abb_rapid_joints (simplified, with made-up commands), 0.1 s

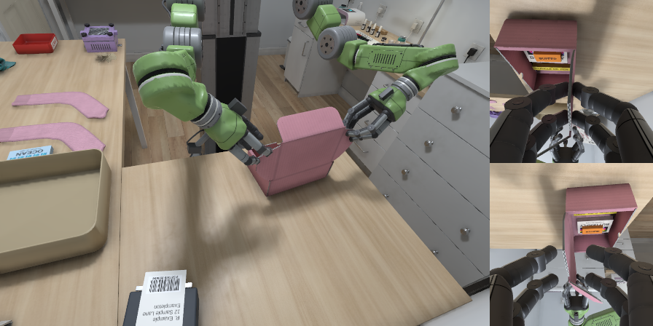R joints 16 31 23 55 110 -150 -116, 611 -172 195, 2 71 -71, -100 1 -1, 31, tips 18 -23 146, 18 24 146, -18 24 146, -18 -24 146. L joints 10 25 25 58 101 -139 -119, 604 114 170, 2 -71 -71, 100 4 -2, 0, tips 18 5 146, 18 -7 147, -18 -7 147, -18 6 146. Torso joints 738. Base. Camera 976 -377 566, -63 31 -71, 36 93 8
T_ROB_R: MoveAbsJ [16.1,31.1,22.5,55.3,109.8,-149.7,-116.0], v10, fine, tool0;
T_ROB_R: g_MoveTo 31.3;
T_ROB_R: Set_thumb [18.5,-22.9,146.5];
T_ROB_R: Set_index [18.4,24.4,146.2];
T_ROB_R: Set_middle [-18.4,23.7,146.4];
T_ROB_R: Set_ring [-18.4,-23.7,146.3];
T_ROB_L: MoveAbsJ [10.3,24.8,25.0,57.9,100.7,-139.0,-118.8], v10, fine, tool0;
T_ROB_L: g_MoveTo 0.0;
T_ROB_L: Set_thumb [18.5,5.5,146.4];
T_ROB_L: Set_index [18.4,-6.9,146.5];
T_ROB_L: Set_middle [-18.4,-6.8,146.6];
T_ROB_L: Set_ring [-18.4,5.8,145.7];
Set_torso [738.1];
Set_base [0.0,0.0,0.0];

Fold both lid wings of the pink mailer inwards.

T_ROB_R: MoveAbsJ [14.0,31.1,18.2,58.4,103.2,-142.4,-122.4], v200, fine, tool0;
T_ROB_R: g_MoveTo 22.4;
T_ROB_R: Set_thumb [18.5,-20.9,145.5];
T_ROB_R: Set_index [18.4,20.4,145.2];
T_ROB_R: Set_middle [-18.4,19.7,145.4];
T_ROB_R: Set_ring [-18.4,-19.7,145.3];
T_ROB_L: MoveAbsJ [10.3,24.8,25.1,58.0,100.7,-138.9,-118.8], v10, fine, tool0;
T_ROB_L: Set_thumb [18.4,-18.8,132.3];
T_ROB_L: Set_index [18.4,27.0,122.6];
T_ROB_L: Set_middle [-18.4,25.5,125.7];
T_ROB_L: Set_ring [-18.4,-21.8,128.8];
